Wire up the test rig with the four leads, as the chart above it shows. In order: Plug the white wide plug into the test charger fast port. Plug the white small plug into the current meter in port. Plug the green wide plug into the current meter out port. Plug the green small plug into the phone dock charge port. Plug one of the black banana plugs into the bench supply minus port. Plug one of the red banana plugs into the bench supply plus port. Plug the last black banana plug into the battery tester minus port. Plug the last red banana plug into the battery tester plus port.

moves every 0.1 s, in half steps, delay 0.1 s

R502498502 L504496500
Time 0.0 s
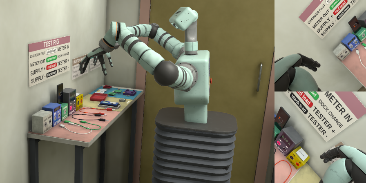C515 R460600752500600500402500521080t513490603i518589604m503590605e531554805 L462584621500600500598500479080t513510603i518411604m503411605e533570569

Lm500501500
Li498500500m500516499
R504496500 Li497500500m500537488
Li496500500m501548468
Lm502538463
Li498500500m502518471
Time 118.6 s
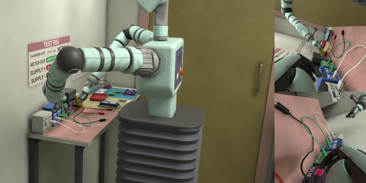C515 R436647727460590514466500406007t514525591i515554592m506536562e494549772 L419634641467586540469530410008t515475591i515446592m506464562e450560550

R515496502500536500500
R515498502500536500500e483484482
R515498502502536500500e489496490
R515498502502538500500e490502492
R515496502500538500500e493508496
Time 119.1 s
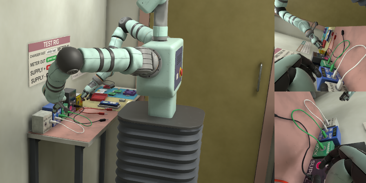C515 R440647728467591527436500423007t514525591i515554592m506536562e490545768 L419634641467586540469530410008t515475591i515446592m506464562e450560550

R515498500500536500500e497512503
R515496500500536500500e499522504
R515496502500536500500e502526508
R515498502500536500500e503526512
R515496502500536500500e500530506
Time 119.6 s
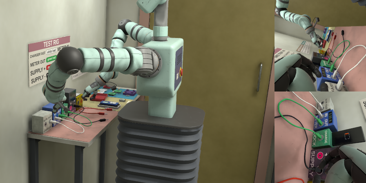C515 R444647729479591536414500450007t514525591i515554592m506536562e490550770 L419634641467586540469530410008t515475591i515446592m506464562e450560550

R515498502500536500500e500534506
R515498502500536500500e494530500
R515498502500536500500e488522495
R513498503500536502500e482518488
R513498503500536502500
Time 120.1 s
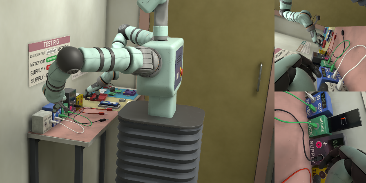C515 R448647730493591541402500482007t514525591i515554592m506536562e489557769 L419634641467586540469530410008t515475591i515446592m506464562e449560550

R513496503500536500500
R515498502502536500500
R515498502502536500500
R513498503500536500500
R513500503500536500500
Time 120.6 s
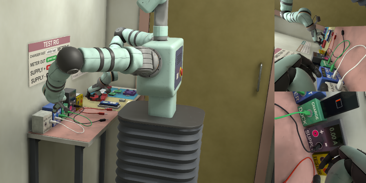C515 R452647731507591542401500516007t514525591i515554592m506536562e484560765 L419634641467586540469530410008t515475591i515446592m506464562e450560550

R515500502500536500500e477502475
R515502502500536500500
R513502503500536500500
R513504503500538500500
R513504503502538500500
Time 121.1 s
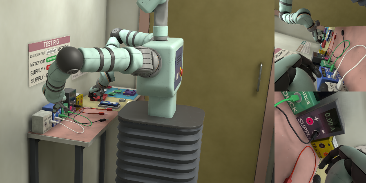C515 R455648731521591536413500549007t514525591i515554592m506536562e479561760 L419634641467586540469530410008t515475591i515446592m506464562e450560550

R515506502502536500500
R515506502500536500500
R515508502500536500500
R515508502500536500500
R513508503500534500500
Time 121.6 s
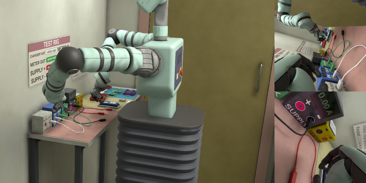C515 R459651731532590528435500576007t514525591i515554592m506536562e475561755 L419634641467586540469530410008t515475591i515446592m506464562e450560550

R513508503500532500500e490498486
R513506503500528500500e486482477
R511502501500520500500e484476469
R506500500500512500500e488478476
hold
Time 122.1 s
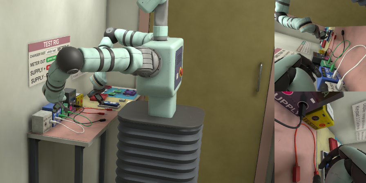C515 R462653732538591519456500590007t514525591i515554592m506536562e471557748 L419634641467586540469530410008t515475591i515446592m506464562e450560550

hold
R500496502
hold
hold
hold
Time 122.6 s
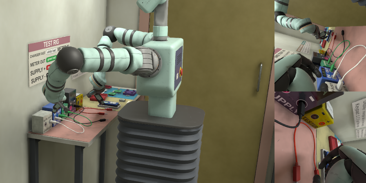C515 R462653732538590518457500590007t514525591i515554592m506536562e471557748 L419634641467586540469530410008t515475591i515446592m506464562e450560550

R502498501
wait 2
R502512501500504500500t500498500i499502500
R502528501500506500500t500494501i499506500e490518486
R502536500500506500500e490526484
R502536500500506502500t500496500i500504499e490528484
R502532500499504502500
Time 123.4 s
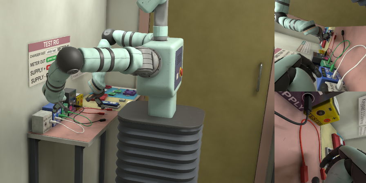C515 R462660732539590517461500592015t514520591i514559592m506536562e469562745 L419634641467586540469530410008t515475591i515446592m506464562e450560550

R502530500498502500500
R502522501
R502518501
R502514501
R502508500
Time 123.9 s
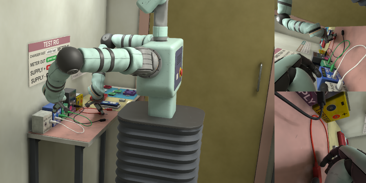C515 R462667732539591516462500593015t514520591i514559591m506536562e469567744 L419634641467586540469530410008t515475591i515446592m506464562e450560550

hold
hold
Rt501503500i500498501
Rt501505500i500496501
hold
Ri501495500
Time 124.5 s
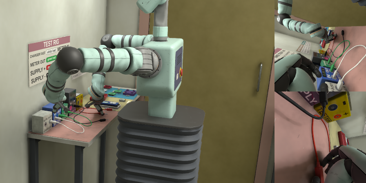C515 R462667732539591516462500593011t514524591i514558592m506536562e468568744 L419634641467586540469530410008t515475591i515446592m506464562e450560550

Ri501495500
Ri501495500
Rt500501500i500495500
Rt500502500i500495500
Rt500503500
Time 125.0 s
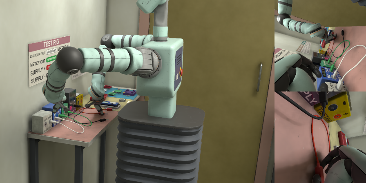C515 R462667732539591516462500593006t514525590i515552591m506536562e468568744 L419634641467586540469530410008t515475591i515446592m506464562e450560550

Rt500501500i500500501
Rt501504498i501496498
Rt501510495i502490495m500500498
Rt502515492i503486491m500500497
Rt502512494i502489494
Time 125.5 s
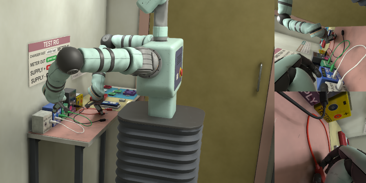C515 R462668732539591516462500593002t514528590i516549590m506536560e468568744 L419634641467586540469530410008t515475591i515446592m506464562e450560550

Rt502513493i502488493m500500497
Rt502511494i502490494m500500497
Rt501509495i501491495
Rt502511494i501490494m500500497
Rt502512493i500489493
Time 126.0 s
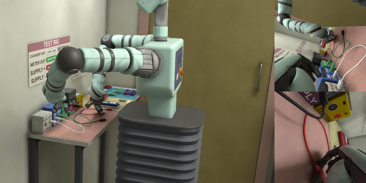C515 R462668732539591516462500593002t514528590i517549590m506537556e468568744 L419634641467586540469530410008t515475591i515446592m506464562e450560550

Rt502511494i500490495m500500498
Rt503513493i496490495m500500498
Rt504514492i497489494m500501498
R504498501t504516492i500486493
R508486498e494480485
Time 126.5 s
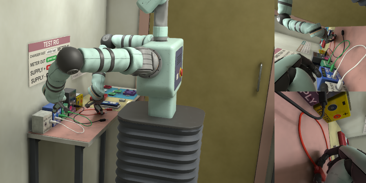C515 R462667731539591516462500593002t514528590i518548591m506537553e468568744 L419634641467586540469530410008t515475591i515446592m506464562e450560550

R513468493t504515493i501487493e488454468
R517446485500496500500t503510495i501491495m500501499e483424451
R522434480500490500500t502509495i501493496e488412443
R521436476502480500500t502510494i502491495e494424446 Le499502502
R516444475502470500500t502512493i502490494e499440449
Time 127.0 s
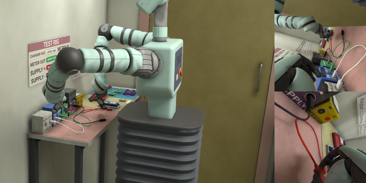C515 R466654727537591519454500589003t516528590i516548591m506538552e466549732 L419634641467586540469530410008t515475591i515446592m506464562e450560550

R516456475500464498500t501511494i501491495e502452458
R514458476500462498500t501508496i500492496e505456462
R511456477500462500500t501510495i498491494e508458465
R512464476500464500500t502509496i501492496e507470478
R511468477500464500500t501508497i501494497
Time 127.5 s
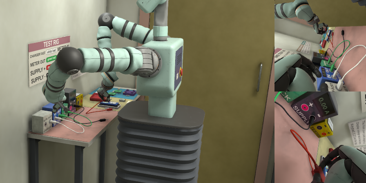C515 R469643721528591531427500568003t516528590i515548591m506538552e467537722 L419634641467586540469530410008t515475591i515446592m506464562e450560550

R505470478500464500500t501508496
R503476479500464500500
R501480481500464500500
R500484484500462500500
R496488484500462500500e502504524
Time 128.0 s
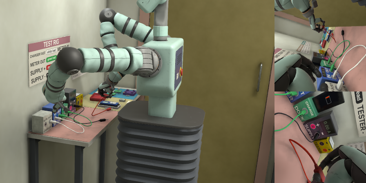C515 R469637715516591539407500538003t516528591i515548591m506538552e468532719 L419634641467586540469530410008t515475591i515446592m506464562e450560550

R495492487500464500500e499518554
R493496487500464500500t501509496i501493496e499532570
R491500488498464500500t501510495i502491495e503540569
R491502490498464500500t501512494i502490494e508538570
R489500490500462500500t502514493i503488493e508514539
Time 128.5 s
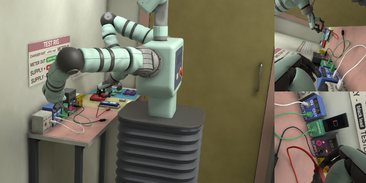C515 R465637711502591542400500504003t516528591i516548591m506538552e469540735 L419634641467586540469530410008t515475591i515446592m506464562e450560550

R488500493500462500500t502515492i503487492e505478486
R488502493500464500500t501511494i502490495e504476483
R486504493500464500500t501508496i502493497e510502531
R483504498498462500500i501493497e522524571
R482508503498462500500i501493496e527528580
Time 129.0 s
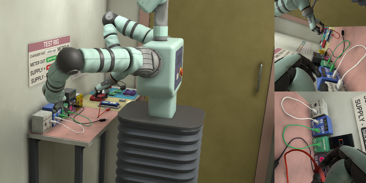C515 R460638709487590541405501469003t516528591i516548592m506538552e472539741 L419634641467586540469530410008t515475591i515446592m506464562e450560550

R481510507499464502500t501510495i501491495e530528577
R481510507500464502500t501512494i502490494e535528572
R479512505500462500500t501514493i502488493e537522563
R477514506500462500500t502515491i503487491e537520557
R475512508500464502500t502517490i503485490e539522556
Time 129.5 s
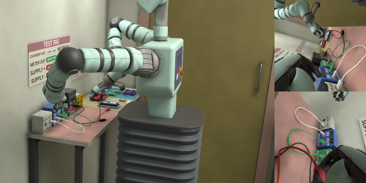C515 R453642710474590534422500438002t515528591i517548592m506538552e481545759 L419634641467586540469530410008t515475591i515446592m506464562e450560550

R474516511499464502500e538524550
R476512512498468500500e532518537
R482510511500472500500e526514530
R487508505500480500500e518516520
R492504502500488500500t502515491i503487491
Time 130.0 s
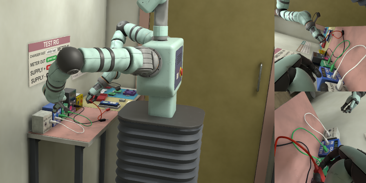C515 R447646713465590525442500419003t515528591i515548592m506538552e488551768 L419634641467586540469530410008t515475591i515446592m506464562e450560550

R496500501498494500500t501510494i502491494
Rt501507496i502493496
Ri501493496
hold
R502498501
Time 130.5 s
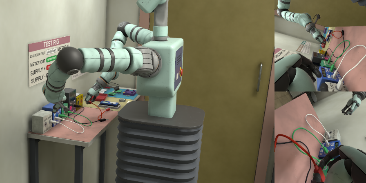C515 R446646713464590524444499417003t516527590i515548591m506538552e489551769 L419634641467586540469530410008t515475591i515446592m506464562e450560550

R499500502500494502500
R495502503500490502500
R487506505500484500500
R483510506500476500500
R478512510500470500500
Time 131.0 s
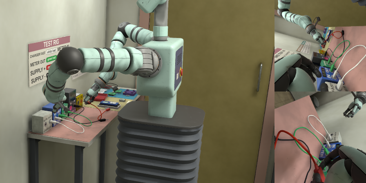C515 R443648713461590519455499411003t516527590i515548591m506538552e490552770 L419634641467586540469530410008t515475591i515446592m506464562e450560550

R474516513500466500500
R469526514500470502500t500509496
R466534513500480502500t501510495i502491495
R471532509500490500500t501512494i502490494
R479526507t501514493i502488493
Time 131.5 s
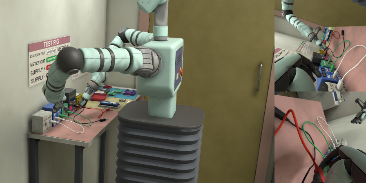C515 R434656717458590510476500403003t515528590i516548591m506538552e490561771 L419634641467586539469529410008t515475591i515446592m506464562e450560550

R488514503t501513493i502489493
Rt501511495i502490495
Rt501507496i499493496
hold
hold
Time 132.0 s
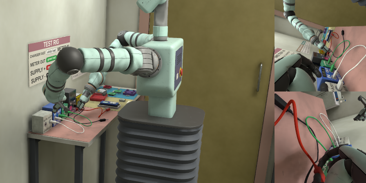C515 R433658717457590510476500403003t515527590i516548592m506538552e489564771 L419634641467586540469530410008t515475591i515446592m506464562e450560550

hold
hold
hold
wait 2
R500498500498498499500
R498498500497496497500
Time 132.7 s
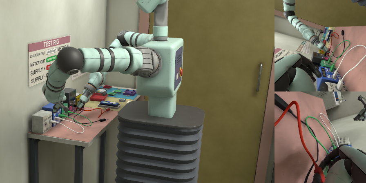C515 R433658717458590509477499403003t515527590i515548591m506538552e490564771 L419634641467586540469530410008t515475591i515446592m506464562e450560550

R495496503497494497500
R495496503497494497500
R497496503497496497500
R498496500497496497500
R498496500
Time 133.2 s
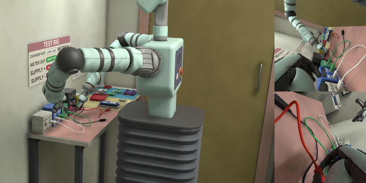C515 R431658717461592505481497402003t515527590i515548591m506538552e490566771 L419634641467586540469530410008t515475591i515446592m506464562e450560550

R496496501
R496496501
R496498501
R496498501
hold
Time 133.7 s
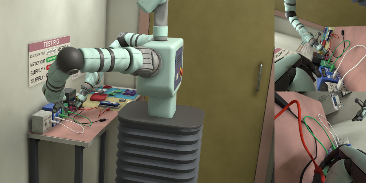C515 R429658718461592505481497402003t515527590i515548591m506538552e490566771 L419634641467586540469530410008t515475591i515446592m506464562e450560550

R498496500
R496496501
R496498501
R498498500
R494498501
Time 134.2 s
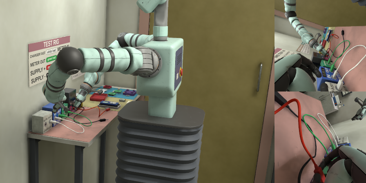C515 R428658718461592505481497402003t515527590i515548591m506538552e489567771 L419634641467586540469530410008t515475591i515446592m506464562e450560550

R490498502
R489498505t501510496i502492496
R491498504t501511495i502490494
R494496501t501513494i502489493
R498496500t501514493i502487492
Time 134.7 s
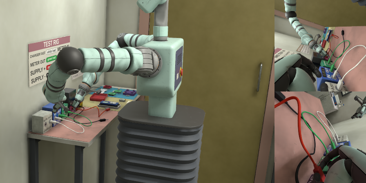C515 R426658718461592505481497402003t516527590i516548591m506538552e489567770 L419634641467586540469530410008t515475591i515446592m506464562e450560550

Rt500516492i502486491
R500498500t501517491i502485490
Rt501517491
hold
hold
